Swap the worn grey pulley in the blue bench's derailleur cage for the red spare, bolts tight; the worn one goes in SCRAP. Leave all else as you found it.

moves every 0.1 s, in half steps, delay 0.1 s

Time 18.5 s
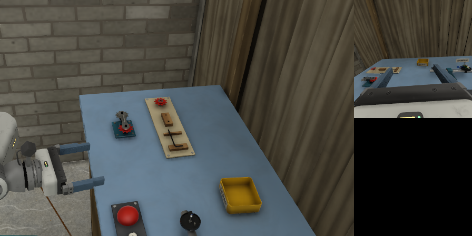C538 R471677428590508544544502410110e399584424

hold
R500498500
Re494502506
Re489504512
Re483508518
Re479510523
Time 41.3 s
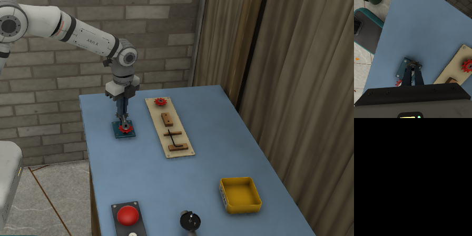C538 R476716528500600499557501582007e407615483

R500500500500376500500
R500500500500376500500
R501500502500374500500
R501500502501374497500
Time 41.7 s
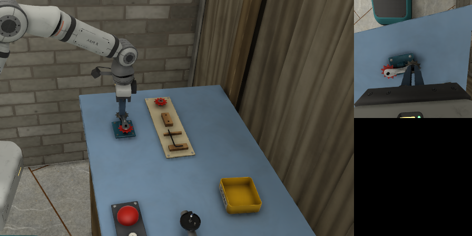C538 R476716528500600499472501596007e407615483

R501500502501376497500
R501500502500376500500
R501500502500374500500
R501500502502374499500
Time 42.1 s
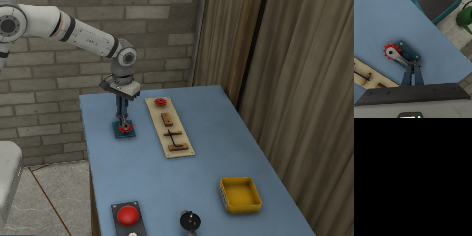C538 R476716528500600499408500538007e406615483

R501500502501376497500
R501500502499376498500
R499500503499374498500
R499500503502374499500
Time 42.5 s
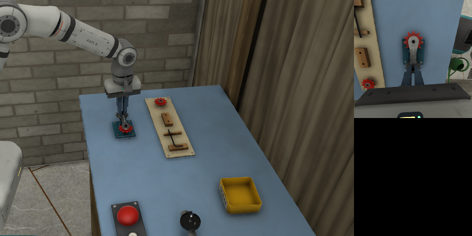C538 R476716528500600500412500452007e406615483

R499500503502376499500
R498500501500376500500
R498498501500382500510
R498496501500424500505
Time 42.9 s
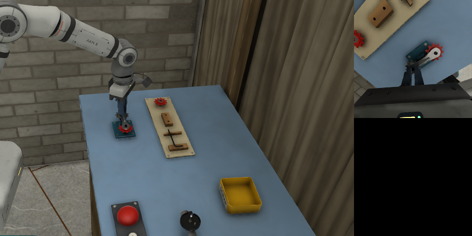C538 R476716528500600500483500401007e406615483

R498492501502474499500
R501492502500522500500
R500492500500556500500
R501496502500586500500
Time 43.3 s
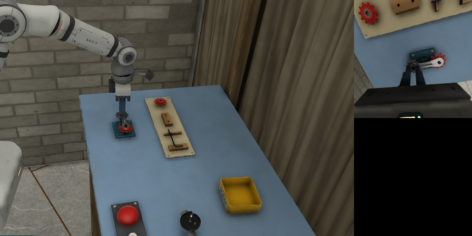C538 R476715528500600501510501400012e406615482

R500498500500604500500
R500500500501614502500
R500500500501616502500
R499498498500616500500
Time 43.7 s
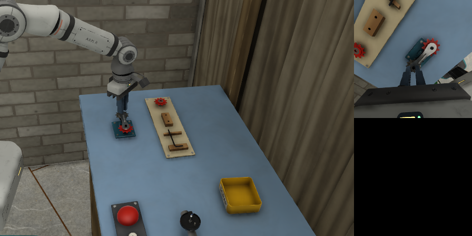C538 R476715528500600500444501417012e406615482

R500498500500614500500
R500500500500614500500
R500500500501614502500
R500500500501616502500
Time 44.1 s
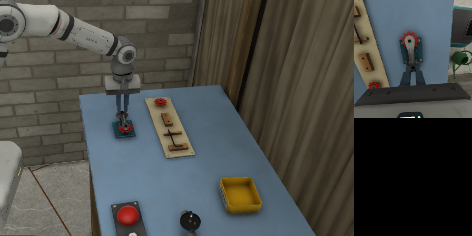C538 R476715528501600500401501485012e406615482

R500500500501616502500
R500500500500616500500
R500500500500614500500
R500498500501614502500
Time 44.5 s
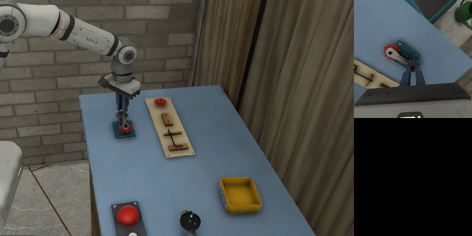C538 R476715528501600500422501563012e406615482

R499498498501614502500
R499500498501616502500
R498500501500616500500
R500500500500616500500
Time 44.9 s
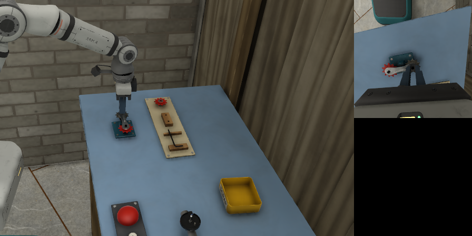C538 R476715528500600500493500600012e406615482

R500500500501614502500
R500500500501614502500
R500500500501614502500
R498500501500616500500
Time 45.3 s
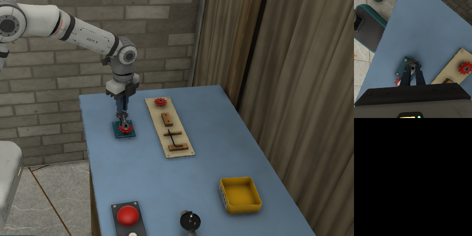C538 R476715528500600500568500573012e406615482

R500500500500616500500
R500500500500614500500
R502502499501610502500
R499504498501590502500
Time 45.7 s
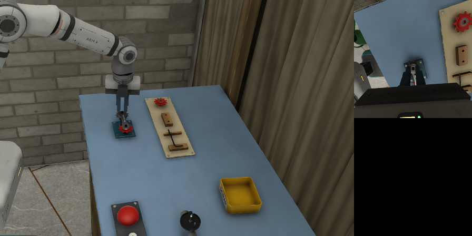C538 R476715528500600500600500499012e406615482

R500506500500562500500
R500506500500532500500
R500504500500510500488
hold
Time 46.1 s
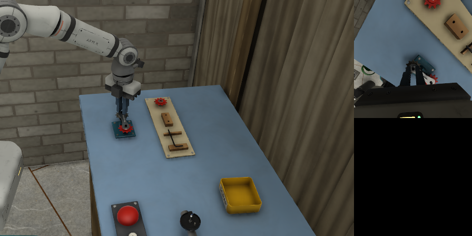C538 R476716528499600501588501453012e406615483

hold
R500500500500500500500
hold
hold
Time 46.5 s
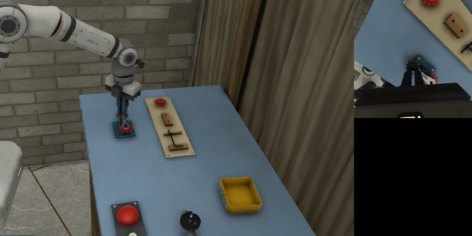C538 R476716528500600501588501453007e407615483

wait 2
R500502500500450500500
R500502500500400500500
R500502500499378498500
R500502500499376498500
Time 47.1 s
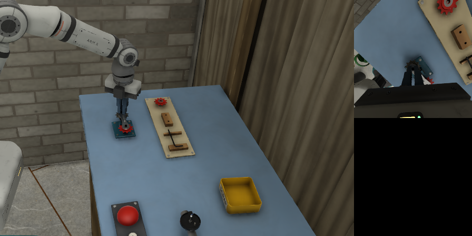C538 R476716528499600500599501484007e407615483

R500502500500374500500
R500502500500374500500
R500502500500374500500
R500502500499374498500
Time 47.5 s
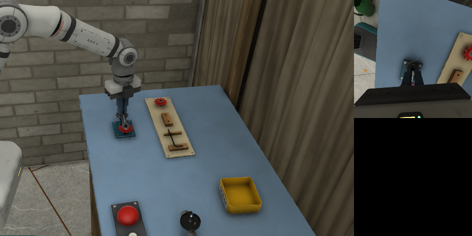C538 R476716528499600500575501567006e407615483

R500502500499374498500
R500500500500374500500
R500502500500374500500
R501502502500374500500
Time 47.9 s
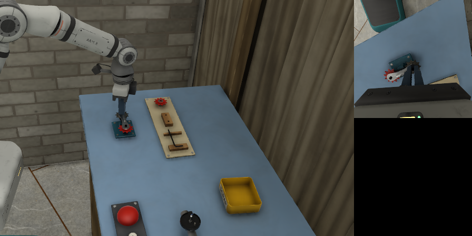C538 R476716528500600499494501600007e406615483

R501502502499376498500
R501500502499376498500
R501500502502376499500
R501500502500374500500
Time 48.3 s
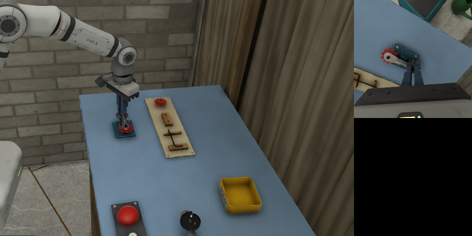C538 R476716528500600499418501558007e406615483

R501500502500374500500
R501500502501374497500
R501500502502376499500
R499500503500376500500
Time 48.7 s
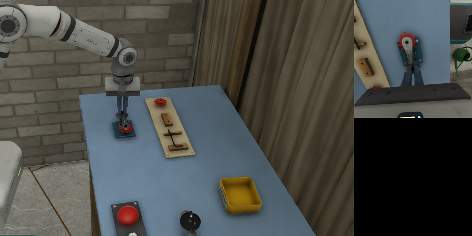C538 R476716528500600500404500472007e406615483

R499500503500376500500
R499502503502374499500
R498500501502374499500
R498500501502384499510
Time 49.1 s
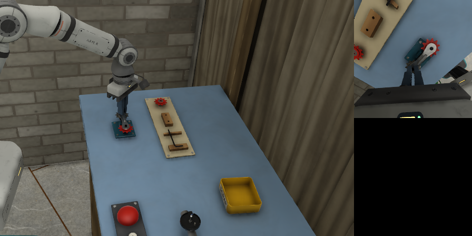C538 R476716528500600500462500408007e406615483

R498498501500426500505
R498494501500474500500
R499492503500522500500
R501492502500556500500
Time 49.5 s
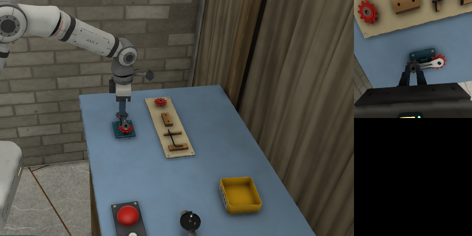C538 R476715528500600500516500401017e406615482

R500496500500584500500
R500498500500604500500
R500500500500614500500
R500500500500616500500
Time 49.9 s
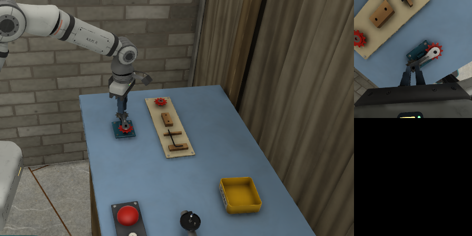C538 R476715528500600500462500407012e406615482

R500500500500614500500
R500500500500614500500
R500500500501616502500
R500500500501616502500
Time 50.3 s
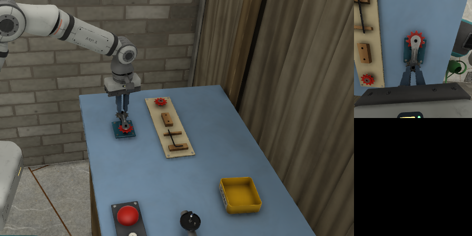C538 R476715528501600500406501465012e406615482

R499498498500614500500
R500500500500614500500
R500500500500616500500
R500500500501616502500
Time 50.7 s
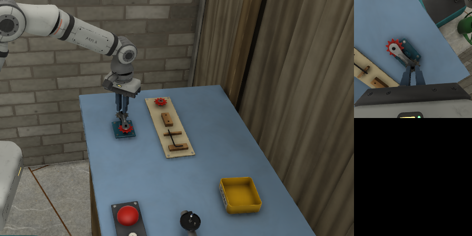C538 R476715528501600499411501545012e406615482

R500500500501614502500
R500500500500614500500
R500500500500616500500
R499498498501616502500
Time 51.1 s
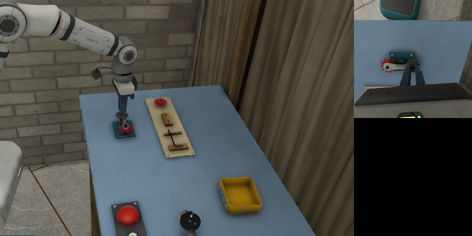C538 R476715528500600499472501596012e406615483

R499498498501614502500
R500500500500614500500
R498500501500616500500
R500500500500616500500
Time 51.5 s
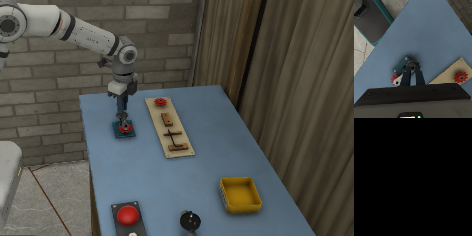C538 R476714528500600499552501585012e406615483

R500500500501614502500
R500500500501614502500
R500500500500616500500
R500502500500612500500
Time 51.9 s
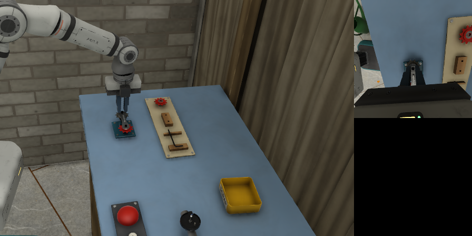C538 R476715528499600500598501520012e406615482

R500504500500588500500
R501506497500562500500
R499506498500532500500
R500504500500512500489
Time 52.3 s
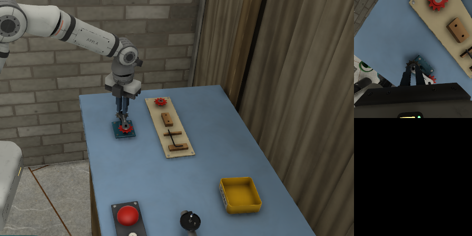C538 R476715528499600500590501457012e406615482

hold
R500500500
hold
hold
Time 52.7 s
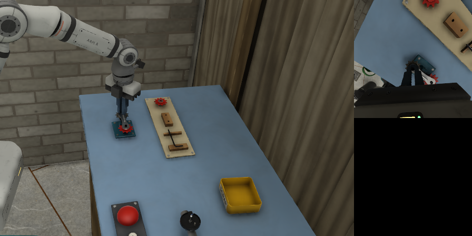C538 R476716528500600500588501452007e406615483

hold
R500500500500450500500
R500500500500400500500
R500500500500376500500
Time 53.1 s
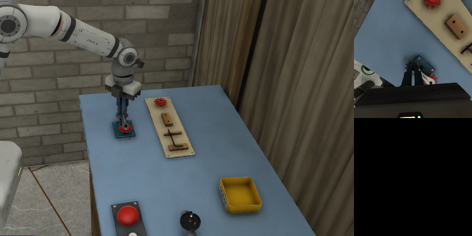C538 R476716528500600500593500463007e406615483

R500500500500376500500
R500500500499376498500
R500500500499374498500
R500500500500374500500
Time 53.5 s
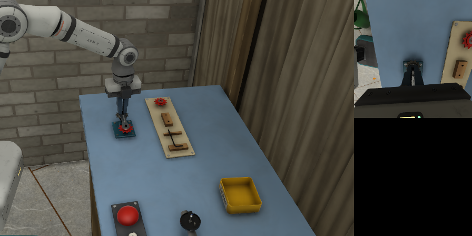C538 R476716528499600500587501549007e407615483

R500500500500376500500
R500500500500376500500
R500500500500374500500
R500500500500374500500
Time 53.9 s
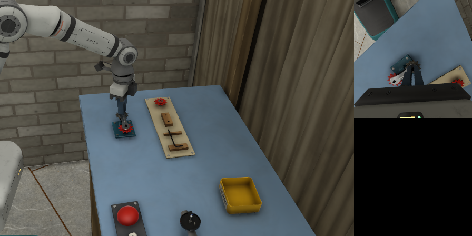C538 R476716528500600499516501599007e406615483

R501500502501376497500
R501500502501376497500
R501500502500374500500
R501500502500374500500
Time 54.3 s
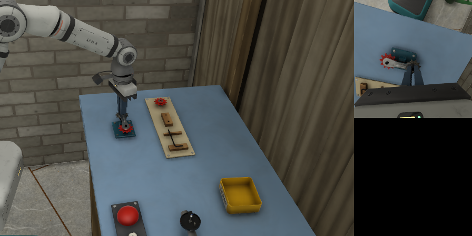C538 R476716528501600500433501574007e406615483

R501500502499376498500
R501500502501376497500
R501500502502374499500
R501500502500374500500
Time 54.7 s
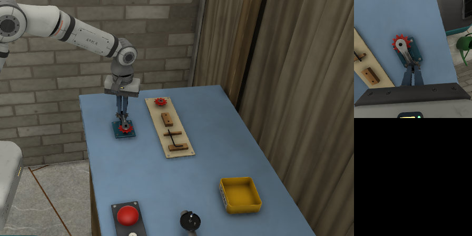C538 R476716528501600500400501494007e406615483

R499500503499376498500
R499500503501376497500
R499498503502374499500
R498498501500374500500
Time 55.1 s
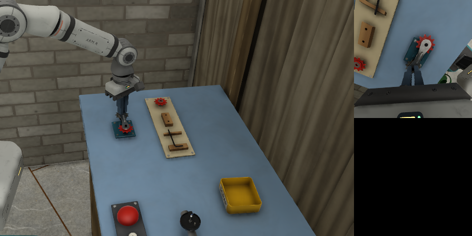C538 R476716528501600500442500419007e406615482

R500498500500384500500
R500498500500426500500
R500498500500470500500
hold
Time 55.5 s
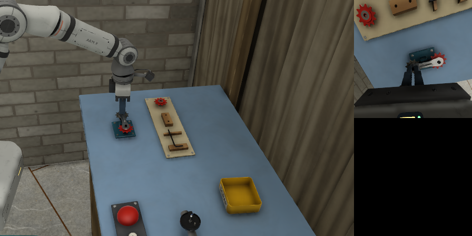C538 R476715528500600501514501401007e406615482

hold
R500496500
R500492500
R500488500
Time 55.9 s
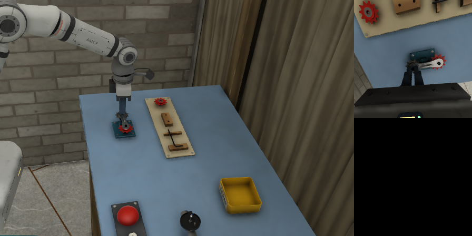C538 R476715528500600500517500401007e406615482

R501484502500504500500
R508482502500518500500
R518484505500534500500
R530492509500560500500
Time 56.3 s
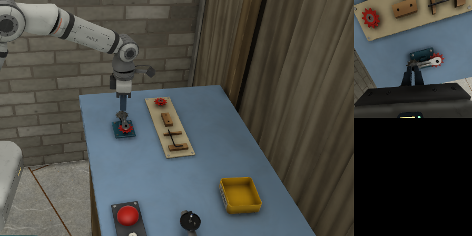C538 R477712528500600500508500400007e406615482

R542500513500582500500
R550504515500600500500
R556506516500610500500
R559506516500614500500
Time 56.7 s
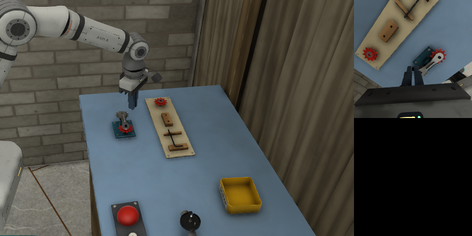C538 R486712531500600500449500414006e411618485

R559508516500614500500
R559508516502614499500
R557508518500614500500
R557506518500614500500
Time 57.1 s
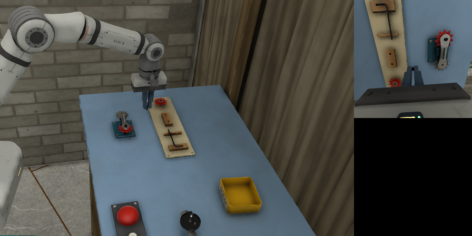C538 R498713535501600500402501478006e421624489

R557508518500612500500
R553508515502606499500
R548510514502596499500
R535510510501574502500
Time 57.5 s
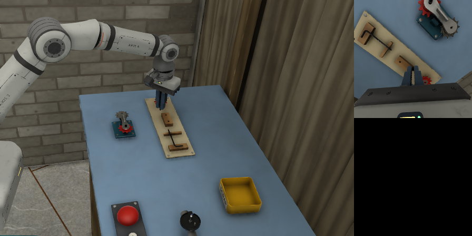C538 R510715538500600499415501553006e430633493

R524510508500552500500
R512510504500528500500
R504506502
hold
